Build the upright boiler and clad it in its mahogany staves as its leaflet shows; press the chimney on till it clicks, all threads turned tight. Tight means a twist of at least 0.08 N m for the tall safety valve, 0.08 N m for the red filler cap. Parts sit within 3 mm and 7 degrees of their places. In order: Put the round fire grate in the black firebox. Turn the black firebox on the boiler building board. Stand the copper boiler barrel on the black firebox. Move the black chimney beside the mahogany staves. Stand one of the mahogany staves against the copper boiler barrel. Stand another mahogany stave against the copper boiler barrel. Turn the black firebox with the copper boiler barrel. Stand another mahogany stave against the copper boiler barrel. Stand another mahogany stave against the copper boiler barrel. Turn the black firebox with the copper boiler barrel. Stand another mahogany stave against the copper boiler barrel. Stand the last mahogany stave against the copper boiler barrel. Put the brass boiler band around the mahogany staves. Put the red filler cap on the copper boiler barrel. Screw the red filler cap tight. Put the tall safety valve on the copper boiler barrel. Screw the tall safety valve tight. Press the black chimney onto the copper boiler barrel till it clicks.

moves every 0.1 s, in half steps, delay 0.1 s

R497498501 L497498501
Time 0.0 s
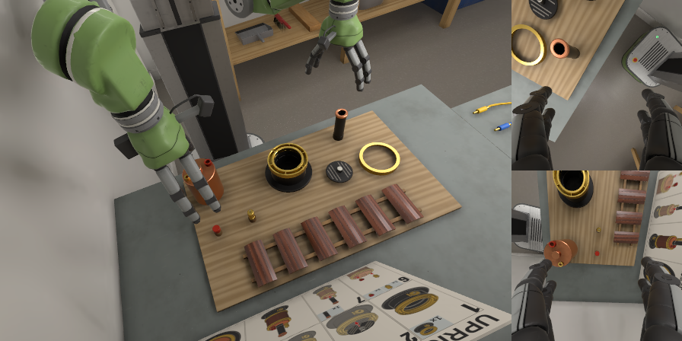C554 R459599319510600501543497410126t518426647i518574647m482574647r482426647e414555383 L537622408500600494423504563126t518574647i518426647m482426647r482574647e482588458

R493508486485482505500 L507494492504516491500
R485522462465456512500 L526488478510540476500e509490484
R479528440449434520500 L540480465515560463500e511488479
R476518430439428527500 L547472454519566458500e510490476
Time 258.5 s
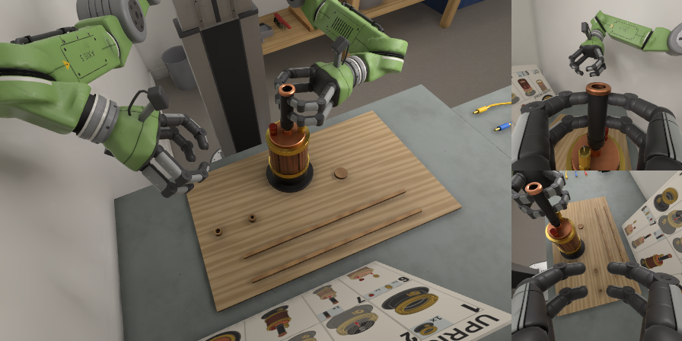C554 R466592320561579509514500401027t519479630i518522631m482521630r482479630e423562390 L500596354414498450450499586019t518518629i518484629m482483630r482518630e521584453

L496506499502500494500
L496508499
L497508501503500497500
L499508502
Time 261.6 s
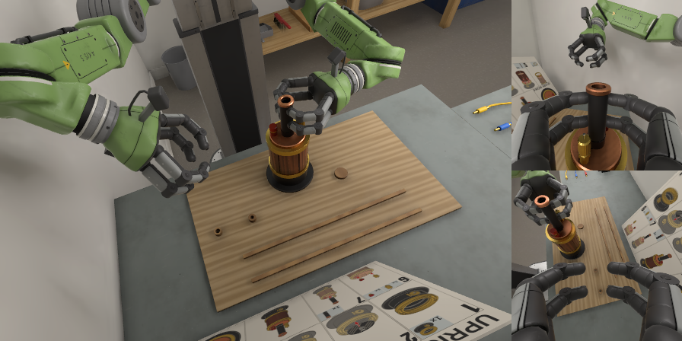C554 R466592320561579509514500401027t519479630i518522631m482521630r482479630e423562390 L500601353414502450450499586019t518519629i518484629m482484629r482518630e521585453

Lt501492496i500514493m500514493r500485493
L499498502t500499500i500501500m500501500r500499500
Lt500501500i500499500m500500501r500500501
Lt500501500m500499500r500501500
Lt500502499i500499499m500499499
Lt500502499i500498499m500498499r500501499
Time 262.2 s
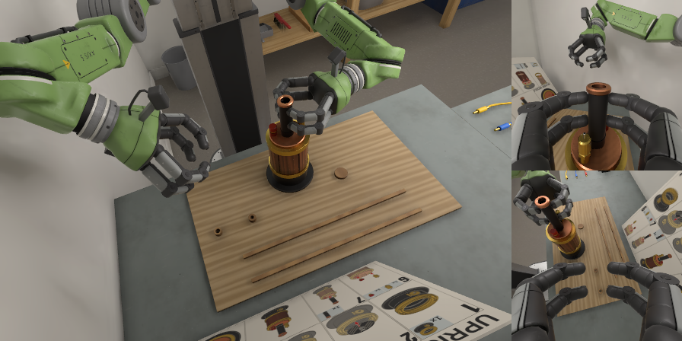C554 R466592320561579509514500401027t519479630i518522631m482521630r482479630e423562390 L500601353414502450450499586024t518522630i518482630m482481630r482521631e521585453

Lt500509501i500490500m500490500r500508500
Lt500510501i500488501m500488501r500511500
Lt500506501i500491501m500491501r500509500
Lr500504500
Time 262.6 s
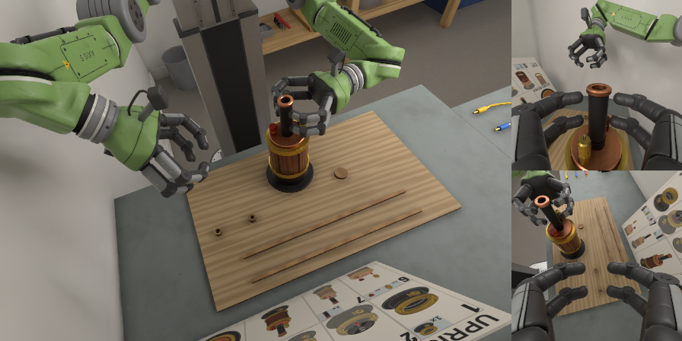C554 R466592320561579509514500401027t519479630i518522631m482521630r482479630e423562390 L500601353414502450450499586043t518531631i518471630m482471631r482530631e521585453

hold
Lr500499500
Lt501500500
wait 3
L501496503t500504503i500494504m500495504r500505504
L502492505t500507509i500489512m500489512r500511512
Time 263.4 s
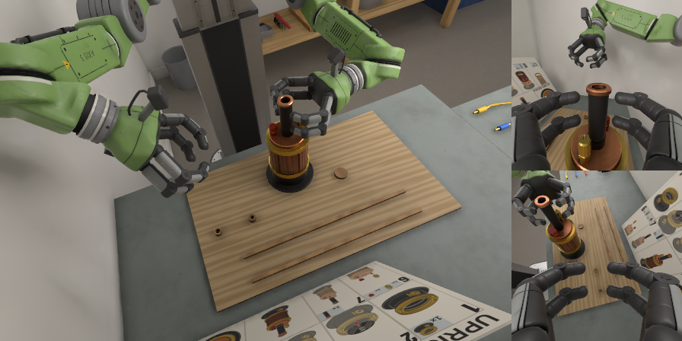C554 R466592320561579509514500401027t519479630i518522631m482521630r482479630e423562390 L500601353414502450450499586044t519531631i518470630m482470631r482530631e521585453

L508486507t500511514i500488514m500488514r500512514
L515480510i500492510
L529472518m500497504
L545468527501500498500t500502502
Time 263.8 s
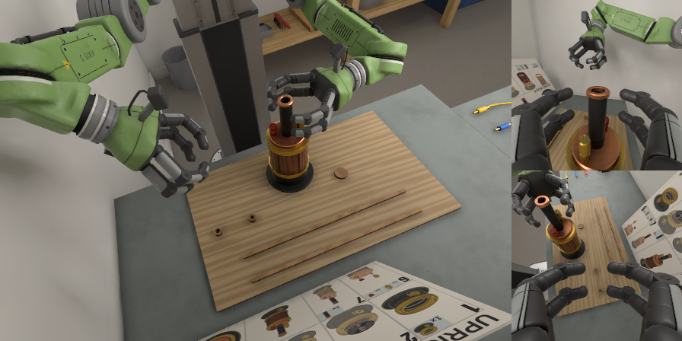C554 R466592320561579509514500401027t519479630i518522631m482521630r482479630e423562390 L501599354414502450450499586068t519541644i518457644m482457644r482543644e521585453

L567468531506498491500t500501500
L584468527511498483500
L597466516522496468500
L607464502532494453500
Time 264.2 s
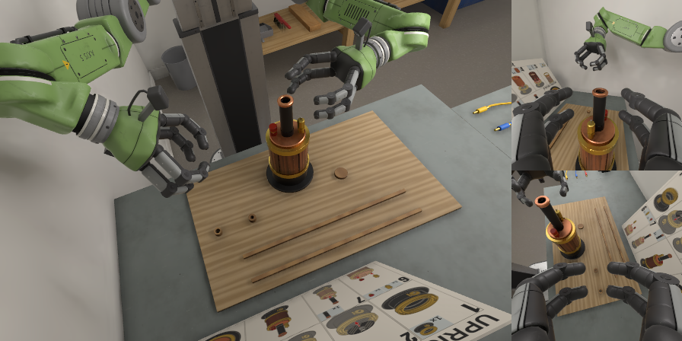C554 R466592320561579509514500401027t519479630i518522631m482521630r482479630e423562390 L517592360415512449448498585070t519543646i518457645m482457645r482543645e525580453

L612462489539490440500
L611464482541488435500
L603466481540490439500
L587470483537490446500
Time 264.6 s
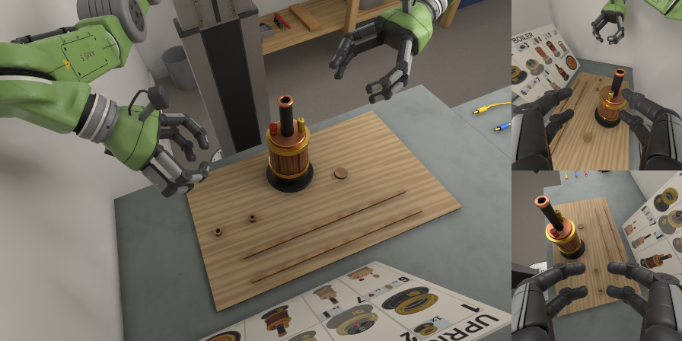C554 R466592320561579509514500401027t519479630i518522631m482521630r482479630e423562390 L540587357433557453442498581070t519543646i518457645m482457645r482543645e535568443

L561478488527492459500
L537484493518494473500
L518492499508498486500
hold
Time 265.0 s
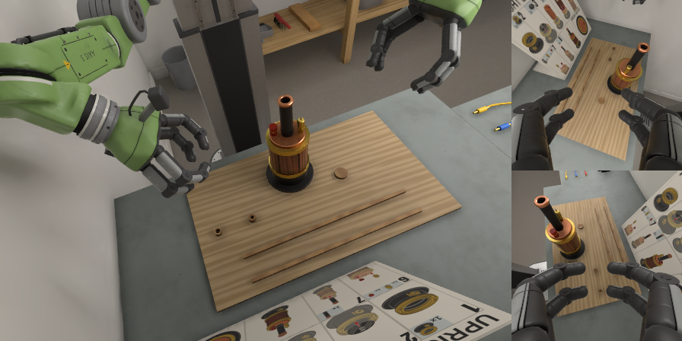C554 R466592320561579509514500401027t519479630i518522631m482521630r482479630e423562390 L551584355450577461438499579070t519543646i518457645m482457645r482543645e538561437

hold
hold
hold
hold
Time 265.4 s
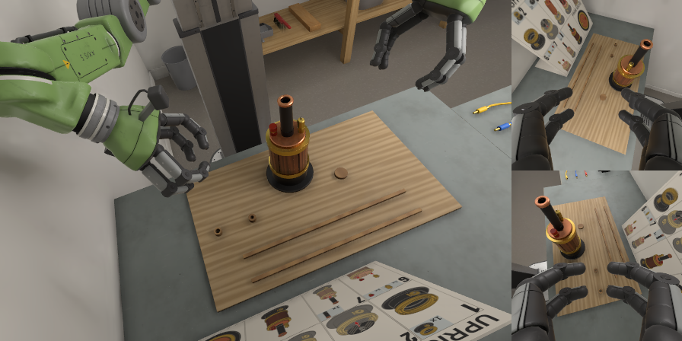C554 R466592320561579509514500401027t519479630i518522631m482521630r482479630e423562390 L552584355452579462438500578070t519543646i518457645m482457645r482543645e538560437

hold
hold
hold
hold
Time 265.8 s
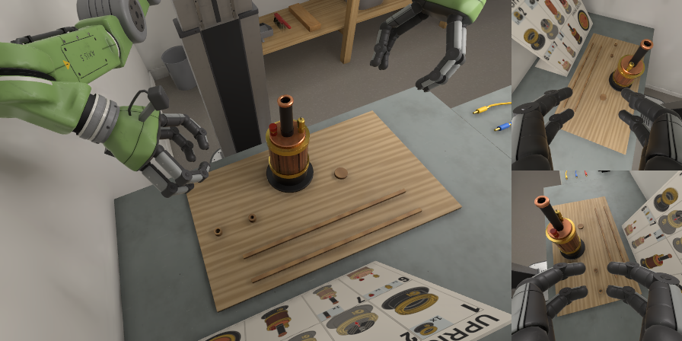C554 R466592320561579509514500401027t519479630i518522631m482521630r482479630e423562390 L552584355452579462438500578070t519543646i518457645m482457645r482543645e538560437

hold
hold
hold
hold
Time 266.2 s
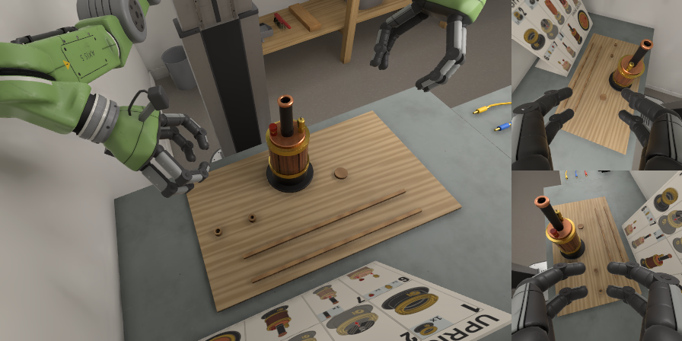C554 R466592320561579509514500401027t519479630i518522631m482521630r482479630e423562390 L552584355452579462438500578070t519543646i518457645m482457645r482543645e538560437

done
